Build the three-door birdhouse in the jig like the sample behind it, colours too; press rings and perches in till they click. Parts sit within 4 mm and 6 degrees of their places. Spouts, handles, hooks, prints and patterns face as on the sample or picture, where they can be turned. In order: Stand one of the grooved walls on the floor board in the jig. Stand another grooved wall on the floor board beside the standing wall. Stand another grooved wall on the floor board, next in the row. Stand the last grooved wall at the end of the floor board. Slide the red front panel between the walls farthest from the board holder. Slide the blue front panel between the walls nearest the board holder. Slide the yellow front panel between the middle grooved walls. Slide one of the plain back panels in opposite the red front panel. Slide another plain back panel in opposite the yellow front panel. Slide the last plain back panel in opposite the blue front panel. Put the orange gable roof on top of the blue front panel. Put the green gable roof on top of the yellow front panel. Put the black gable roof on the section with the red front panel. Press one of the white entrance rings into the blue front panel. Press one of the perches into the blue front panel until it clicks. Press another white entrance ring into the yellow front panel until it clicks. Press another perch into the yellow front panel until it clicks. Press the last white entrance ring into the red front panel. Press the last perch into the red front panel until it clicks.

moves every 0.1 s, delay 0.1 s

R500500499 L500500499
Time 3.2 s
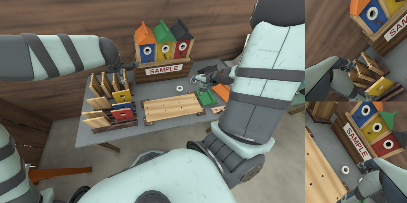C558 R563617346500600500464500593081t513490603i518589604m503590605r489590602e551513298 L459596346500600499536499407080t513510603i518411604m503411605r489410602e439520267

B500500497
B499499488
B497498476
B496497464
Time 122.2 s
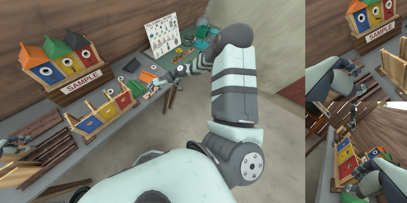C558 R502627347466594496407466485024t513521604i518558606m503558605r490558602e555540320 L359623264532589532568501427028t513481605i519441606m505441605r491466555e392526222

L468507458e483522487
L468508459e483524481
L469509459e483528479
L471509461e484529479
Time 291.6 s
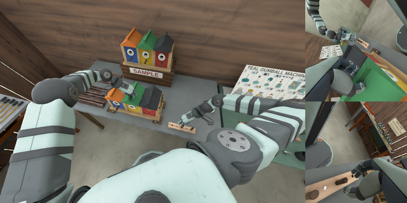C558 R555670310500600501404500474031t513517604i520561605m505561605r492533555e615577286 L464635344504598518403499526017t511476604i520445605m505447605r491465552e436557289

R500520497m500496500
R499518500t500504500i500495500m500496500
R499511500t500504500m500496500
R499504500i500498500m500499500
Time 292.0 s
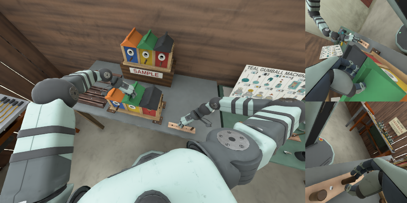C558 R554677309500600500404500473020t513523604i520555605m505555605r492533555e614580288 L464635344504598518403499526017t511476604i520445605m505447605r491465552e436557288

Rt499500500i500499500
Rt499500500m500500501
Rt500505500i500498500m500498500
Rt501508499
Rt501509499
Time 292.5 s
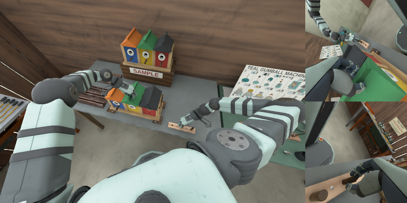C558 R555677309500600500404500474013t513528604i520553605m505554605r492533555e614580288 L464635344504598518403499526017t511476604i520445605m505447605r491465552e436557289

Rt501509498
Rt501509498
Rt501510497
Rt501511496
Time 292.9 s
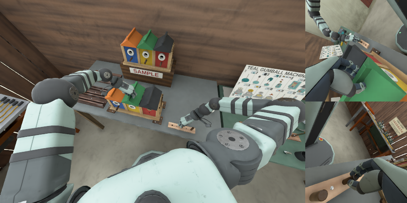C558 R555677309500600500404500474008t514534603i520554606m505555605r492533555e614580288 L464635344504598518403499526017t511476604i520445605m505447605r491465552e436557289

Rt500511496
Rt500511496
Rt500511496i499496499m500497499
hold
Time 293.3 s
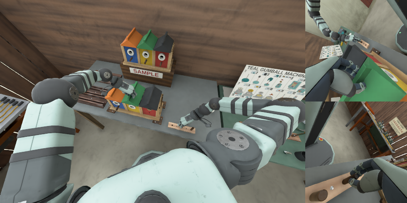C558 R555677309500600500404500474006t513538603i520556606m505557606r492533555e614580288 L464635344504598518403499526017t511476604i520445605m505447605r491465552e436557289

hold
R499493501
R496484501501499499500
R483480501504498498500
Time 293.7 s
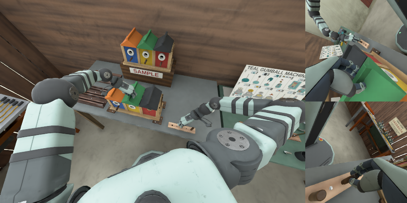C558 R554673309500600501404500473006t512538603i520556606m505557606r492533555e615578287 L464635344504598518403499526017t511476604i520445605m505448605r491465552e436557288

R469481502507496497500
R455487503510494496500
R447494504512493495500e482518528
R444497504514493494500e474526534
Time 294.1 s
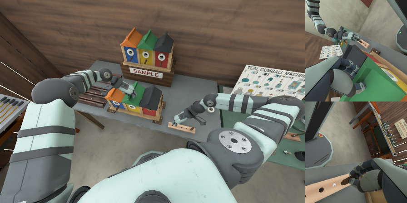C558 R538667311505599515406510467006t512538603i520556606m505557606r492533555e611582294 L464635344504598518403499526017t511476604i520445605m505448605r491465552e436557289

R445498503515492494500e467525538
R449499502516492495500e461523537
R453501502516492495500e458523534
R459503500517492496500
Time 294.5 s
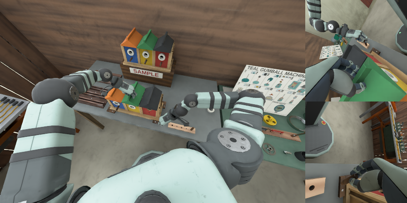C558 R516667312510592537412526460006t512538603i520556606m505557606r492533555e595592309 L464636344504598518403499526017t511476604i520445605m505448605r491465552e436557289

R464504500517491497500
R469505499517492497500
R472507499517492497500
R473507499517492498500
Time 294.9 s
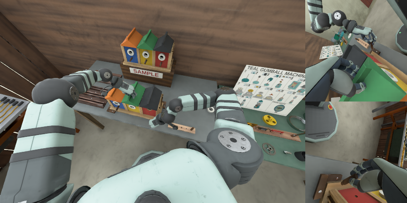C558 R502668313508580560418540458006t512538603i520556606m505557606r492533555e579600317 L464636344504598518403500526017t511476604i520445605m505448605r491465552e436557289

R473507499517492498500e469521503
R472507499518493497500
R470507500518494496500e456515505
R468507503518496496500e449509506
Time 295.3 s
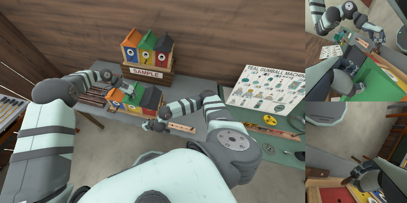C558 R490670313504561579425554462006t512538603i520556606m505557606r492533555e563608318 L464635344504598518403499526017t511476604i520445605m505448605r491465552e436557289

R465507505519498495500e446514500
R464507506519500495500e449520491
R463507505518501495500e451519486
R462506506518502495500e450514485
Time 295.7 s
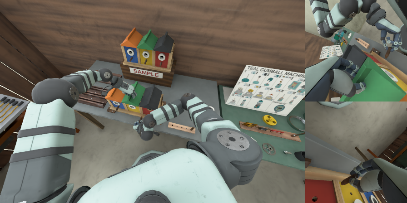C558 R476671316507538592430567478006t512538603i520556606m505557606r492533555e542614316 L464635344504598518403500526017t511476604i520445605m505447605r491465552e436557289

R462506508518503495500e449506484
R466506510516503495500e452499485
R473504513513503496500
R485503515508501498500
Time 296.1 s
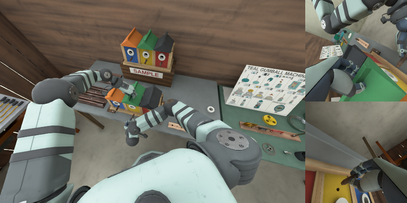C558 R462672320513514598434575498006t512538603i520556606m505557606r492533555e522615310 L464636344505598518403500526017t511476604i520445605m505447605r491465552e436558289

R497502516503500499500
R502501511501500500500
hold
hold
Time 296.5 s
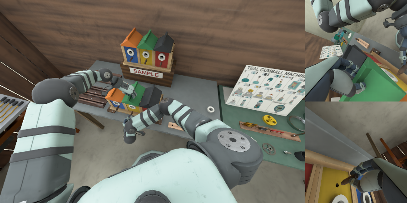C558 R461672325513511599435576501006t512538603i520556606m505557606r492533555e520612311 L464636344504598518403500526017t511476604i520445605m505447605r491465552e436557289

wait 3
R501502500
hold
R501502500
hold
hold
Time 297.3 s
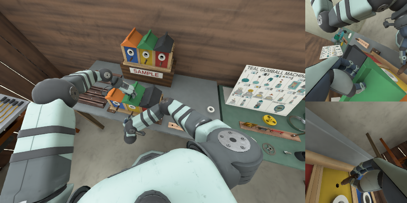C558 R461672324513511599435576500006t512538603i520556606m505557606r492533555e520612311 L464636344505598518403500526017t511476604i520445605m505447605r491465552e436558289

R501501504498500500500
R502500508497499500500
R503499510497499501500
R503500509497500501500
R501501506
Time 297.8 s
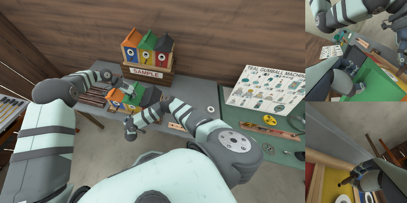C558 R462672327512515598434575497006t512538603i520556606m505557606r492533555e522609314 L464636344505598518403500526017t511476604i520445605m505447605r491465552e436558289

R500501503499500500500
R500501500
hold
hold
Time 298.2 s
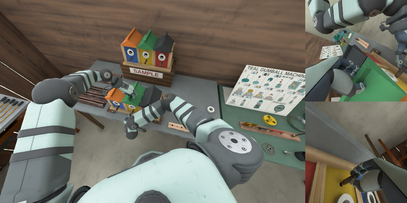C558 R462672328512516598434575496006t512538603i520556606m505557606r492533555e523609314 L464636344505598518403500526017t511476604i520445605m505447605r491465552e436558289

hold
R500501501
R501501503
R501501503
R501501503
R500501503
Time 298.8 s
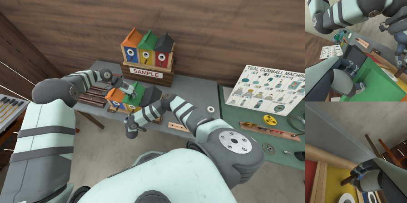C558 R463672329512516598434575496006t512538603i520556606m505557606r492533555e523608315 L464636344505598518403500526017t511476604i520445605m505447605r491465552e436558289

R501501504
hold
hold
hold
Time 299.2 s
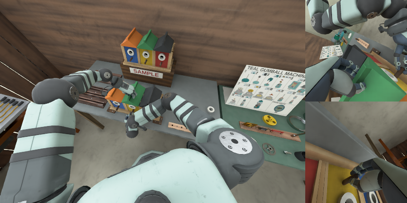C558 R463672330512516598434575496006t512538603i520556606m505557606r492533555e523607315 L464636344505598518403500526017t511476604i520445605m505447605r491465552e436558289

R500502502
R501502503
hold
hold
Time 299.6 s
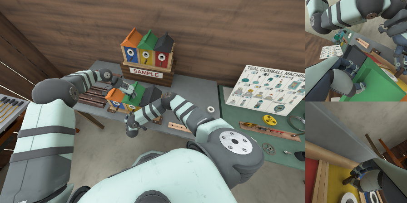C558 R463672331512516598434575496006t512538603i520556606m505557606r492533555e523607316 L464636344505598518403500526017t511476604i520445605m505447605r491465552e436558289

Rt499493501i500504500m500503499
Ri499503500
Rt500493501i499503500m501503499
Rt499492501i499504500m500504500
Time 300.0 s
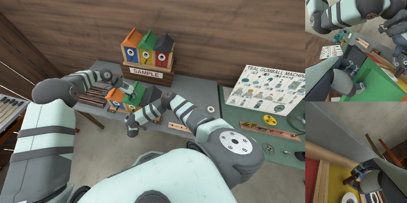C558 R463672331512516598434575496015t511532603i519559606m505560605r492533555e523607316 L464636344505598518403500526017t511476604i520445605m505447605r491465552e436558289

Rt499496501m499504501
Ri499503500m498505501
Rt499501500i499503499
hold
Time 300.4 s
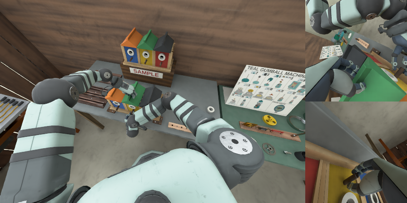C558 R463672331512516598434575496024t510528604i518563606m504565606r492533555e523607316 L464636344505598518403500526017t511476604i520445605m505447605r491465552e436558289

Ri499503500
Ri500503500m500501499
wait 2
R499501496i500501500
R498502490
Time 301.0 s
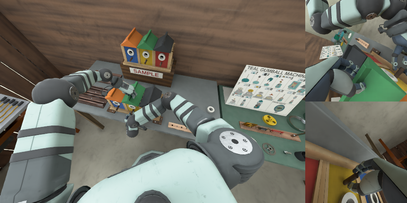C558 R463672331512516598434575496025t510529604i518567605m504567605r492533555e523607315 L464636344505598518403500526017t511476604i520445605m505447605r491465552e436558289

R496502486
R496501485
R497499488502502499500
R499497493505504499500
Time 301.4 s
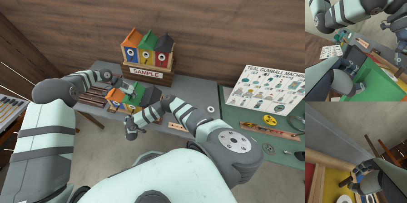C558 R462672325513516598434575496025t510529604i518568605m504567605r492533555e522612312 L464636344505598518403500526017t511476604i520445605m505447605r491465552e436558289

R501495497507505498500
R502494499508505498500
R503495502506505499500
R502497504504503499500
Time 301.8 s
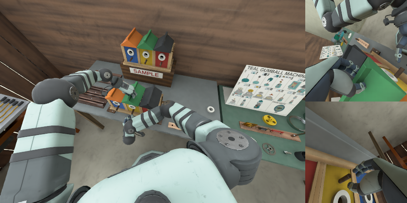C558 R463669324520506598436576508025t510529604i518568605m504567605r492533555e521617308 L464636344505598518403500526017t511476604i520445605m505447605r491465552e436558289

R502500504
hold
hold
hold
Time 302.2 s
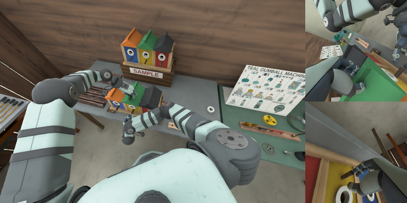C558 R463668325522504598437577511025t510529604i518568605m504567605r492533555e522617308 L464636344505598518403500526017t511476604i520445605m505447605r491465552e436558289

R501501504
R503500508
R504499511
R505499513501501500500i499499500
R505499516i499497500
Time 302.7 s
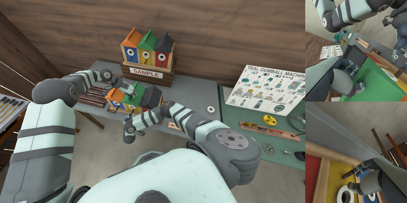C558 R464668327521505598436576510027t510529604i518570605m504567605r492533555e523616310 L464636344505598518403500526017t511476604i520445605m505447605r491465552e436558289

R506499518i499494500
R506499518i499489500
Ri499487500
Ri499488501
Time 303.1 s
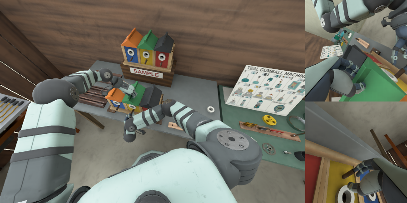C558 R464668328520507598436576508028t510529604i518572605m504567605r492533555e523615311 L464636345505598519403500526017t510476604i519445605m505447605r491465552e436558289

hold
Ri499488501
R507499520i499486500
R508499523i499484499
R509499525i499482497
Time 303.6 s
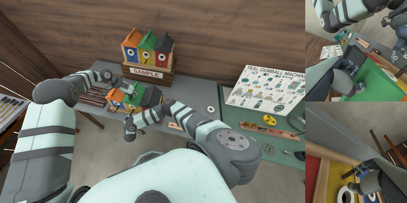C558 R464668328519508598435576506027t510529604i518571606m504567605r492533555e524615312 L464636345505598519403500526017t510476604i519445605m505447605r491465552e436558289

R510499527
Ri500482497
Ri500484498
Ri501490501
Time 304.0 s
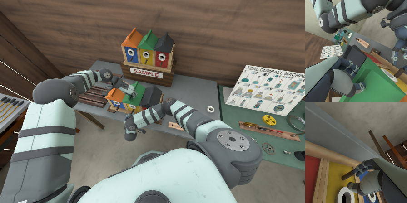C558 R464669329518509598435576505024t510529604i517565603m504567605r492533555e524614313 L465636345505598519403500526017t510476604i519445605m505447605r491465552e437558290

R511498526i501492502
R511498525t503492500i502501502m502499500
R509499521506504498500i502497501m502496500
R506501516
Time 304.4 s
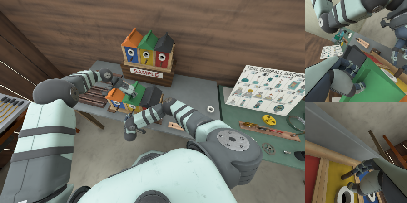C558 R464668329519509598435576506028t512526604i519567604m505566605r492533555e524614313 L465636345505598519403500526017t510476604i519445605m505447605r491465552e437558290

R503503508i501495501m500496500
R501504502m500496500
R500504498m500496500
R499503496i501496500m500496500
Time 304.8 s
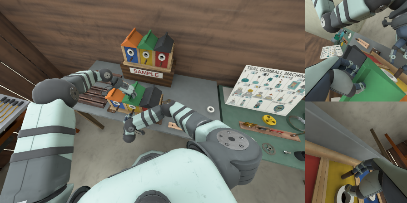C558 R464668327521505598436576510029t513521604i519564605m505561605r492533555e522616309 L464636344505598518403500526017t510476604i520445605m505447605r491465552e436557289

R498502496i500496500
Ri500496500
Lr500500499
Rt500502500i500500501m500499500
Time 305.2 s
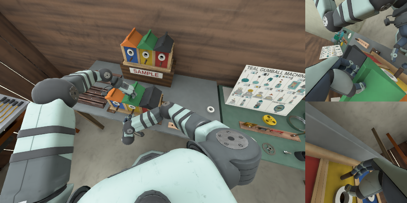C558 R463669325522503597437576512025t513521604i520559605m505558605r492533555e521617308 L464636344504598518403499526017t511476604i520445605m505448605r491465551e436557289

R500502499t500499500m500500501 L499509500i499504499
R497503494t500501500i500499500m500499500 L499501500t502496499i499502499m500500499r500500501
R494503489t500499500m500501500 L499490501t502500500i500499500m500497500r500501503
R493502487i500498500 L500475501t502504501i500497500m500495501r500501504
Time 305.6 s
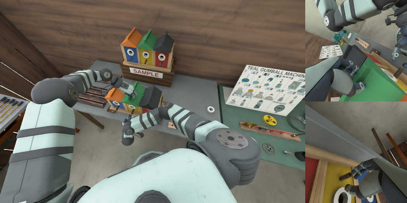C558 R462669322522504597437576512024t513522604i520559605m505557605r492533555e520618305 L464634343504598517403499526015t512474603i519446605m505447604r492466552e436556287

R495501487i500499500m500501500 L501464500m500495501
R497501491 L501467499r500500502
L501477500t500502500
L501489500
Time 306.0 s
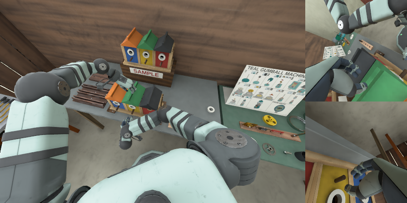C558 R460670319522503597437576512024t513521604i520558605m505558605r492533555e518619303 L464621344504598517403499525023t513478604i520442605m505442605r492466555e436549286

hold
hold
hold
L500501499
B499501499
